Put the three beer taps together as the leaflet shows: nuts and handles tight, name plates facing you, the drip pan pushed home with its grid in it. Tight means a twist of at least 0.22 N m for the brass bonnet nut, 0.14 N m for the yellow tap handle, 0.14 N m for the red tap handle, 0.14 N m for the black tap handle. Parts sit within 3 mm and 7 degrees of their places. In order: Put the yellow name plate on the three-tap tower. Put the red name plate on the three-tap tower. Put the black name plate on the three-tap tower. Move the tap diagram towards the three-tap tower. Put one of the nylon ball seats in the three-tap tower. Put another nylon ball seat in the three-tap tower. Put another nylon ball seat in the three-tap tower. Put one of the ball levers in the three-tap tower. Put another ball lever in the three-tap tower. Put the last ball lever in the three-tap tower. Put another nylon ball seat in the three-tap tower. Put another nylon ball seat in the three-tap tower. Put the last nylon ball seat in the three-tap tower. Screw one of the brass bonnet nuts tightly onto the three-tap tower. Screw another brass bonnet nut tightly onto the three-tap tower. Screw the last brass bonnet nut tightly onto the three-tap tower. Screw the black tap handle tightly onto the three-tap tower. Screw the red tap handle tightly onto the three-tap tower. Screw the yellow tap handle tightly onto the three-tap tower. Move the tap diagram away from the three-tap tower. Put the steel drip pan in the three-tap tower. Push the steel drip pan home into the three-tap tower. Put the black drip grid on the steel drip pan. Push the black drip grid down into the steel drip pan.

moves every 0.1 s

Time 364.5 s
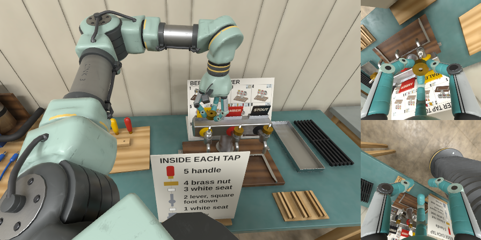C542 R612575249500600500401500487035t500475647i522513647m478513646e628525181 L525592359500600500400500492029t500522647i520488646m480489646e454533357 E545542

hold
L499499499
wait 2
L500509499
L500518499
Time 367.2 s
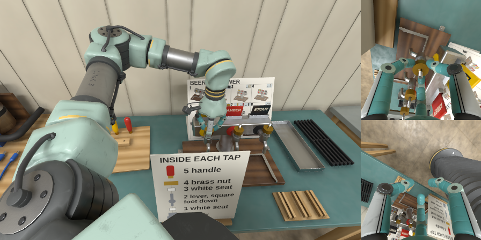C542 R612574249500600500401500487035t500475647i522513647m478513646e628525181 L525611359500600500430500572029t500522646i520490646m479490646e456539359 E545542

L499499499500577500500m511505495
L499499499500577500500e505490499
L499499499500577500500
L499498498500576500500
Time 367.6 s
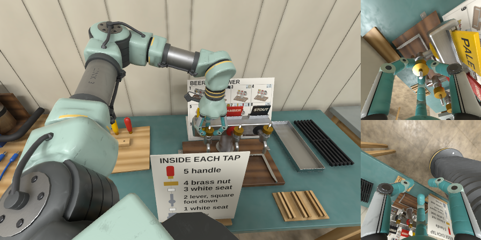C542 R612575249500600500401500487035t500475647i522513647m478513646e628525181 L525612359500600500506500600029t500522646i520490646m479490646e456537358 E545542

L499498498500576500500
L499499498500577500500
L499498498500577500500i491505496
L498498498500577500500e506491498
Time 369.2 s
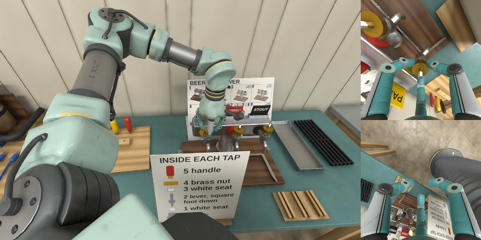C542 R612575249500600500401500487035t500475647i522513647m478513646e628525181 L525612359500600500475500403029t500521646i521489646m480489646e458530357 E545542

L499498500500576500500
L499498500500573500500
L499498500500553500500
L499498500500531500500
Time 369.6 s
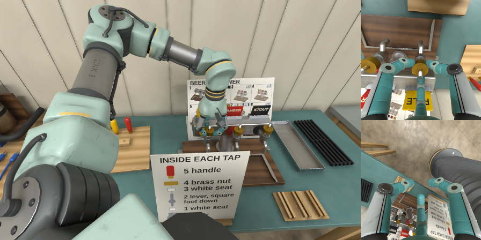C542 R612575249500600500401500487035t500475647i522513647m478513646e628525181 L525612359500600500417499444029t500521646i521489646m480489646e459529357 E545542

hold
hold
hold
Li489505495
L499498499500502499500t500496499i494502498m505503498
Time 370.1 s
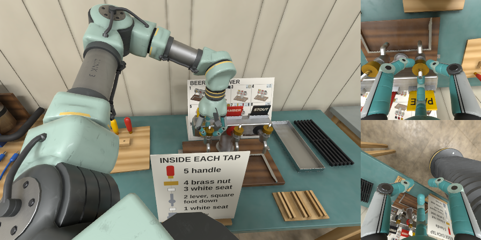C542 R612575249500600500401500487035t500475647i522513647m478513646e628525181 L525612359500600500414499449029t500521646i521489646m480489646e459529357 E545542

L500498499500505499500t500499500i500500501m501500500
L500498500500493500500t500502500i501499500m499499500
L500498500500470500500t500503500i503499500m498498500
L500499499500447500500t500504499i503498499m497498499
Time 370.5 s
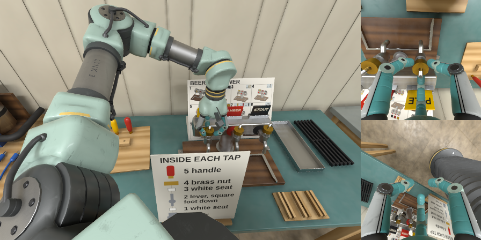C542 R612575249500600500401500487035t500475647i522513647m478513646e628525181 L526612360500600500422500438034t500524647i523488647m478488646e459529357 E545542

L499499499500433500500i503498500m497498500e499511503
L499499499500427500500i501499500m499499500
L499499499500425500500t500502500m499500500
L499499499500425500500m499500500
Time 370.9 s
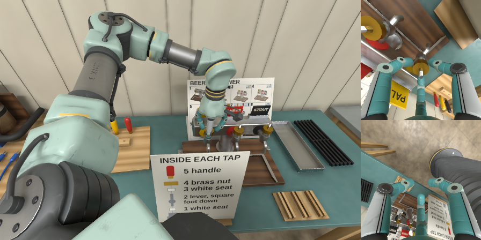C542 R612575249500600500401500487035t500475647i522513647m478513646e628525181 L525612359500600500488500401039t500527646i524487647m476487646e458532357 E545542

L499499499500425500500i500499500
L499499499500425500500m500499501
L499499499500425500500
L499498499500424500500
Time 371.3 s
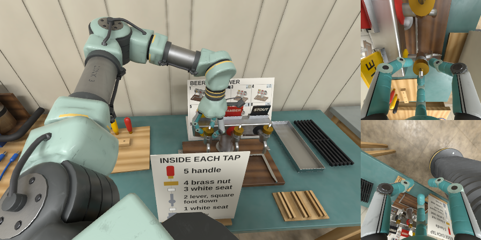C542 R612575249500600500401500487035t500475647i522513647m478513646e628525181 L525612359500600500556500417040t500528646i524486647m475486647e457535358 E545542

L499499499500424500500
L499499499500424500500
L499499499500425500500
L499499499500425500500
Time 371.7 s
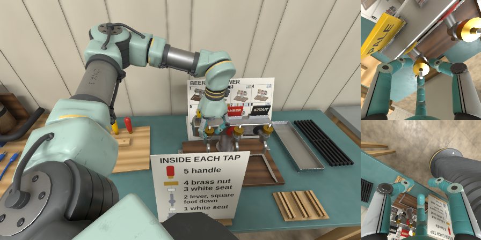C542 R612575249500600500401500487035t500475647i522513647m478513646e628525181 L525612359500600500600500495040t500528646i524486647m476486647e456538358 E545542

L499498499500425501500
L499499499500425500500e502506501
L499498499500424500500
L499499499500424500500
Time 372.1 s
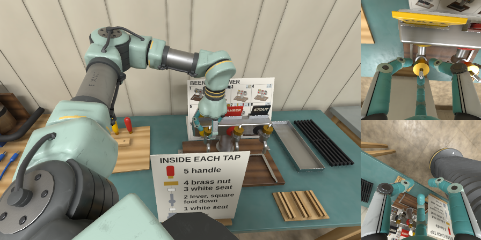C542 R612575249500600500401500487035t500475647i522513647m478513646e628525181 L525612359500600500572500569040t500528646i524486647m476486647e455540359 E545542

L500499499500424500500
L500499499500425500500
L500499499500425500500
L499499499500425501500t500496500i496503500m505503500
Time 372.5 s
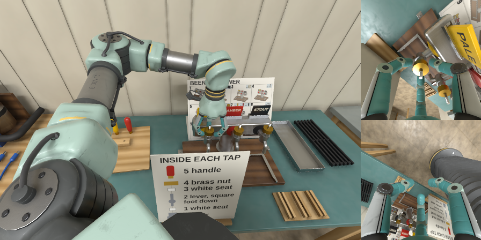C542 R612575249500600500401500487035t500475647i522513647m478513646e628525181 L525612359500600500509500600040t500528646i524486647m476486647e455543359 E545542

L499499499500425500500
L499498499500424500500t500496500i496503500m505503500
L499499499500424500500t500496501i495503500m501501500
L499498499500424500500t500496500i495502500e502509501
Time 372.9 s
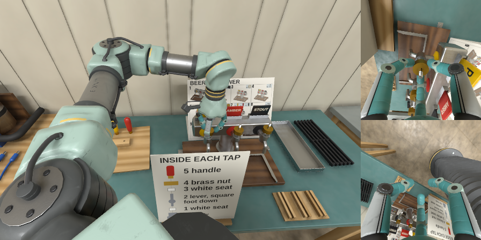C542 R612575249500600500401500487035t500475647i522513647m478513646e628525181 L525612359500600500433500574032t500524647i521489647m479487647e455547360 E545542

L499499499500425500500t500498499i496501498m504503498
L499499499500449500500t500495497i493503496m510507496
L499499499500492500500t500492496i489506494m513509494
L499499499500534500500t500494497i491505496m510508495
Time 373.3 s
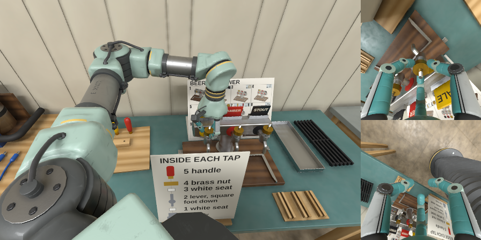C542 R612575249500600500401500487035t500475647i522513647m478513646e628525181 L525612359500600500404500527030t500523646i520489646m480488647e455549360 E545542

L499499499500560500500t500496498i493503497m508506496
L499498499500571500500
L499498499500574500500i494505498m509503497
L499499499500575500500t500495498e504486499
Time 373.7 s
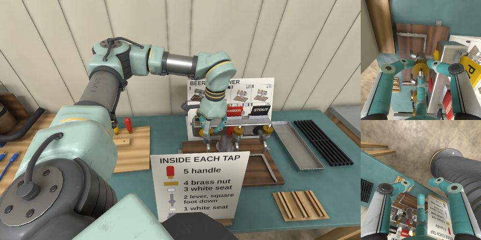C542 R612575249500600500401500487035t500475647i522513647m478513646e628526181 L525612359500600500448500585030t500523646i519488646m479489647e455547360 E545542

L499498499500575500500t500494498i493506497m511504496
L499499499500575500500t500493498i492507496m512504495
L499499499500575500500m513505495
L499499499500575500500t500493497
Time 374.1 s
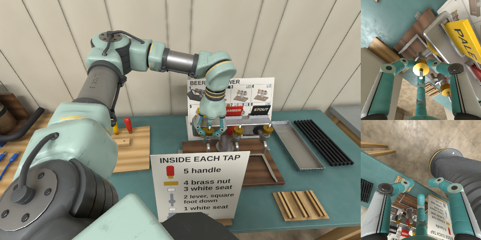C542 R612575249500600500401500487035t500475647i522513647m478513646e628525181 L525612359500600500526500596029t500523646i519489646m480489647e455543359 E545542

L499498499500575500500
L499498499500575500500m512504495
L499498499500575500500
L499498500500575500500
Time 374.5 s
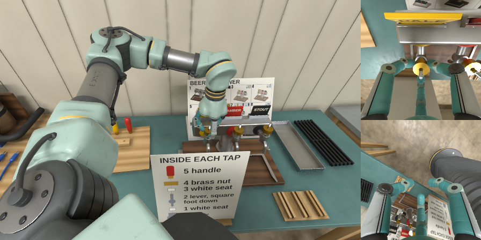C542 R612575249500600500401500487035t500475647i522513647m478513646e628525181 L525612359500600500583500556029t500523646i520489646m481489647e456540359 E545542

L499499500500575499500
L499499499500574499500
L499498499500574500500e504491499
L499498499500575500500
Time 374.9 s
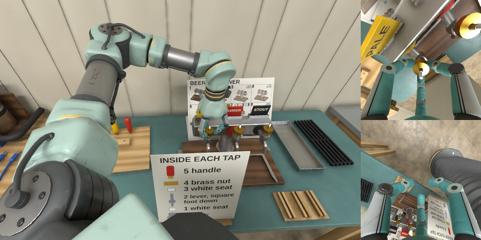C542 R612575249500600500401500487035t500475647i522513647m478513646e628525181 L525612359500600500595500469029t500523646i520489646m481489647e456538358 E545542

L499498499500575500500
L499498499500575500500
L499498499500575500500
L499498499500575500500e506490498
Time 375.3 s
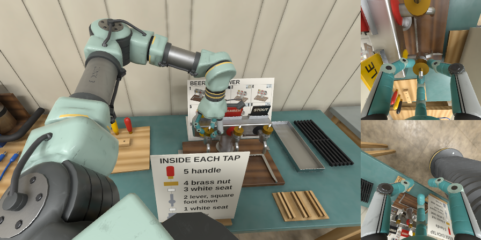C542 R612575249500600500401500487035t500475647i522513647m478513646e628526181 L525612359500600500542500409029t500523646i520489647m481489646e457535358 E545542

L499499499500575500500i490507495
L499498499500575500500
L499498499500575500500
L499498499500575500500
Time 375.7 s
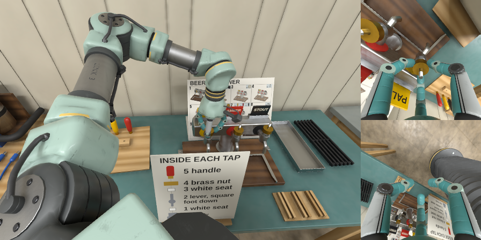C542 R612575249500600500401500487035t500475647i522513647m478513646e628525181 L525612359500600500463500407029t500523646i520489646m481488646e457532357 E545542

L499498499500575500500
L499498499500563500500
L499498499500541500500
Lm510505496
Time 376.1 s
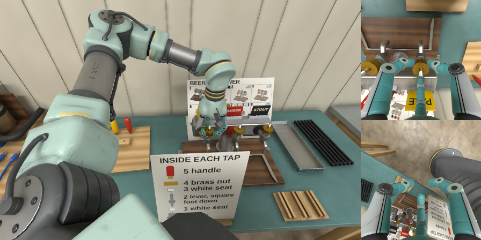C542 R612575249500600500401500487035t500475647i522513647m478513646e628525181 L525612359500600500417500444029t500523646i520489646m481488646e458531357 E545542

Lt500494498i491506496m508504497
Lt500495499i493505497m507503498
hold
L499499499500501500500t500496499i495504498m506503498
L499499499500503500500t500499499i498501499m502501499
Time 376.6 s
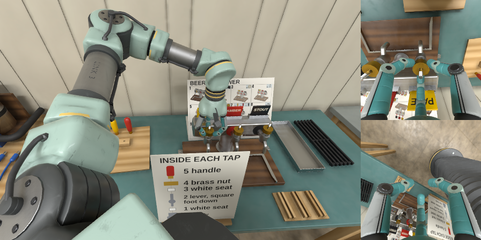C542 R612575249500600500401500487035t500475647i522513647m478513646e628525181 L525612359500600500414500450030t500523646i521489647m481488647e458531357 E545542

L499499499500502500500t500501500i501500500m499500500
L499499499500482500500t500502500i502499500m498499500
L499499499500458500500t500503500i503499500m497498500
L499499499500438500500t500503500e502504501
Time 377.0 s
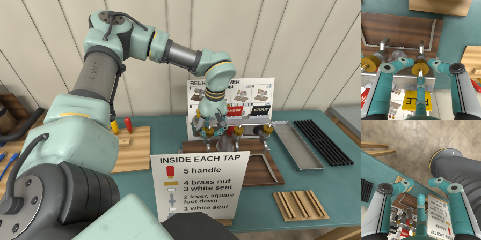C542 R612575249500600500401500487035t500475647i522513647m478513646e628525181 L525612359500600500427500432036t500526646i523488647m478487647e458531357 E545542

L499498499500429500500
L499498499500426500500i501499500m498499500
L499498499500425500500t500501500i501499500
L499499499500425500500
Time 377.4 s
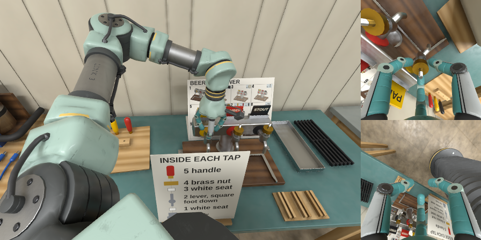C542 R612575249500600500401500487035t500475647i522513647m478513646e628525181 L525612359500600500498500400039t500528646i524487647m476486647e457533358 E545542

L499499499500425500500
L499499499500425500500m499500499
L499499499500425500500
L499499499500424500500i500499500e501505501
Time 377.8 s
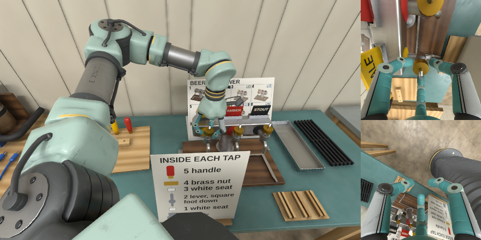C542 R612575249500600500401500487035t500475647i522513647m478513646e628525181 L525612359500600500571500430040t500528646i525486647m475486646e457536358 E545542

L499499499501424500500
L500498499501424500500
L500498499500425500500
L500499499500425500500
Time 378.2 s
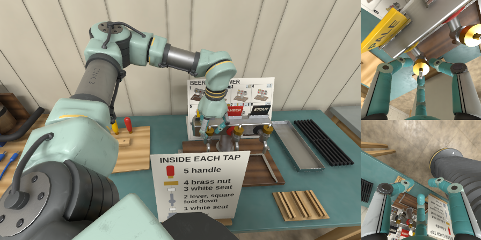C542 R612575249500600500401500487035t500475647i522513647m478513646e628525181 L525612359500600500600500505041t500528646i525486647m475486646e456537358 E545542

L499499499500425500500
L499499499500424500500
L499499499500424500500
L499499499500424500500
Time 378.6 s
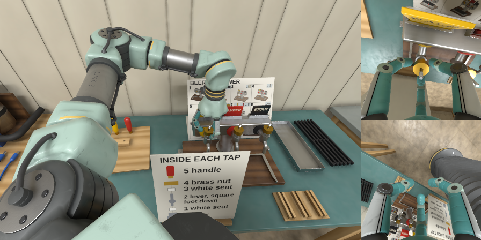C542 R612575249500600500401500487035t500475647i522513647m478513646e628525181 L525612359500600500564500576041t500528646i525486647m475486646e456540359 E545542

L499499499500425500500
L499499499500425500500
L499498499500425500500t500496500i496503499m503502500e502507501
L499499499500425500500i495503499m504502500
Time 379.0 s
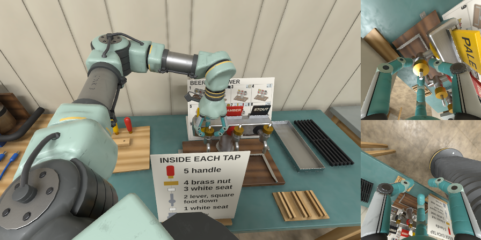C542 R612575249500600500401500487035t500475647i522513647m478513646e628525181 L525612359500600500488500599038t500526646i523487647m476486646e455544359 E545542

L500498499500425500500t500496500i495503500
L500499499500425500500t500496500i496502500m504502500
L500499499500424500500t500496500i501500500m504502500
L499499499500424500500t500499500i498501500m501501500
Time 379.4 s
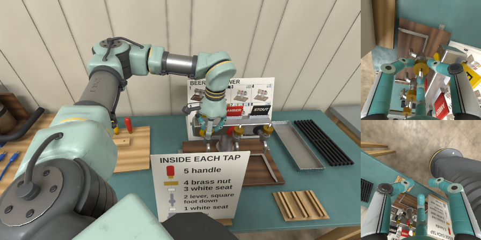C542 R612575249500600500401500487035t500475647i522513647m478513646e628525181 L525612359500600500426500567032t500523647i521488647m479487647e455547360 E545542

L499499499500432500500t500496498i493503497m504503498
L499499499500470500500t500493497i488506495m508506496
L499499499500514500500t500492496i488506494m509506495
L499498499500550500500t500493497i489506495
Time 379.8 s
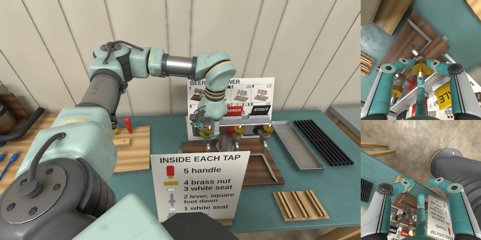C542 R612575249500600500401500487035t500475647i522513647m478513646e628525181 L525612359500600500404500528029t500522646i519488646m480488646e455549360 E545542

L499498499500567500500e504486499
L499498499500573500500
L499498500500574500500i491507496m510504496
L500498500500574500500
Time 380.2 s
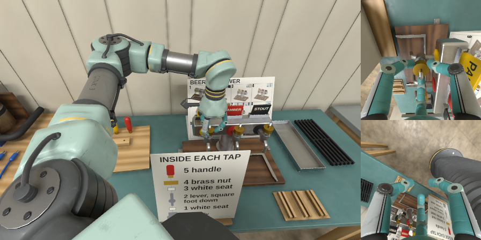C542 R612574249500600500401500487035t500475647i522513647m478513646e628525181 L525611359500600500457500590029t500522646i519488646m479489646e455544359 E545542

L500498499500575500500
L500498499500575500500
L499498499500575500500
L499498499500575500500
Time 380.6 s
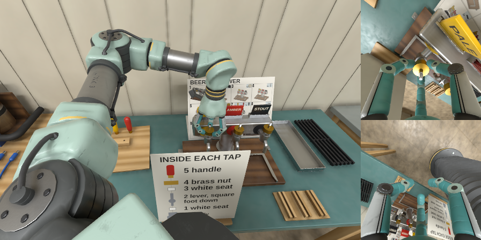C542 R612574249500600500401500487035t500475647i522513647m478513646e628525181 L525611359500600500536500593029t500522646i519489646m479489646e456542359 E545542

L499498499500575499500
L499498498500575499500e504488499
L499498498500575499500
L499498498500575500500
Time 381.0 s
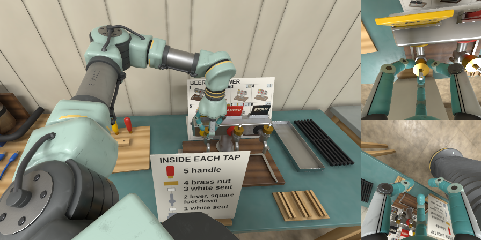C542 R612575249500600500401500487035t500475647i522513647m478513646e628525181 L525612359500600500593500538029t500523646i519489646m479489646e456539358 E545542

L499498498500575500500
L499498499500575500500i491507496m510503496
L499498499500574500500
L499498499500574500500
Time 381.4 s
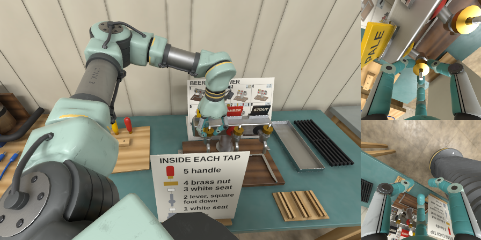C542 R612575249500600500401500487035t500475647i522513647m478513646e628525181 L525612359500600500591500459029t500523646i520489646m480489646e456537358 E545542

L499498499500575500500
L499498499500575500500
L499498499500575500500
L499498499500575500500
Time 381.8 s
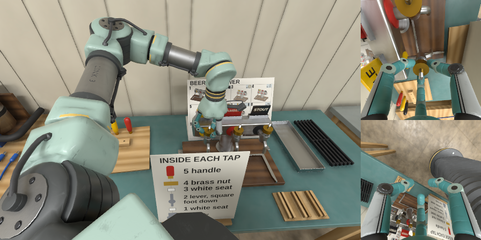C542 R612575249500600500401500487035t500475647i522513647m478513646e628525181 L525612359500600500533500406029t500523646i520490646m480488646e457535358 E545542

L499498499500575500500e506490498
L498498499500575500500
L498498499500575500500
L499498499500575500500
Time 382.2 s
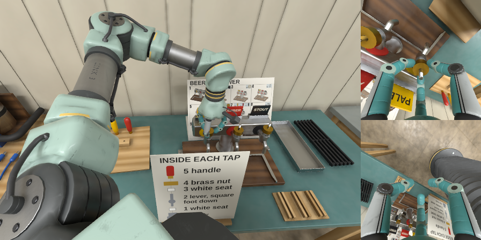C542 R612575249500600500401500487035t500475647i522513647m478513646e628525181 L525613359500600500454500411029t500523646i520489646m480488646e458532357 E545542

L499498499500571500500
L499498499500552500500
L499498499500530500500
hold
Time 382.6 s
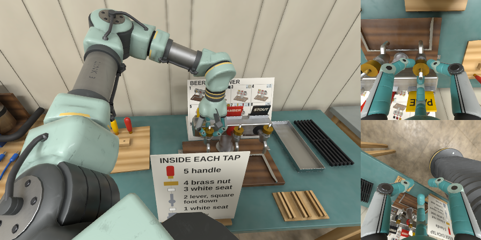C542 R612575249500600500401500487035t500475647i522513647m478513646e628525181 L525613359500600500415500448029t500523646i520489647m480488646e458531357 E545542

hold
hold
hold
L499498499500503500500t500496499i495503498m504502499
L499498499500502500500t500499500i499500500m501500500
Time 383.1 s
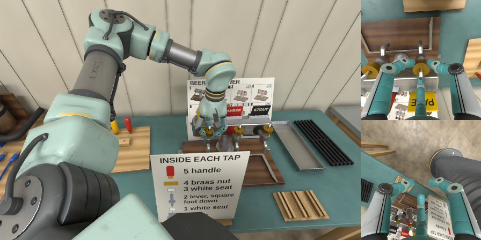C542 R612575249500600500401500487035t500475647i522513647m478513646e628525181 L525613359500600500413500450030t500523646i520489647m480488646e458531357 E545542

L499498499500483500500t500502500i501499500m499499500
L499499500500459500500t500503500i503499500m498498500
L499499500500439500500t500504500i503499500m497498500
L499499500500429500500
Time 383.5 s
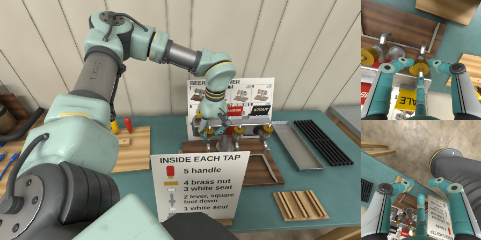C542 R612575249500600500401500487035t500475647i522513647m478513646e628525181 L525613360500600500441500420037t500527647i523488647m477486646e458532357 E545542

L499499499500426500500i502498500m499500500e501504501
L499499499500425500500m499500500
L499499499500425500500
L499498499500424500500t500501500m499500500
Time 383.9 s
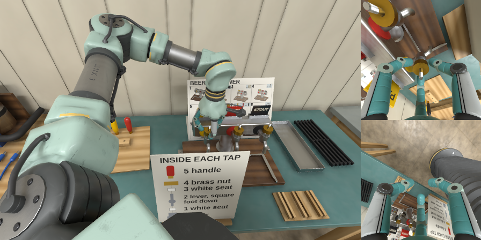C542 R612575249500600500401500487035t500475647i522513647m478513646e628525181 L525612359500600500518500402039t500528647i524486647m476486646e458533358 E545542

L499498499500424500500
L499499499500424500500
L499499499500425500500
L499499499500425500500
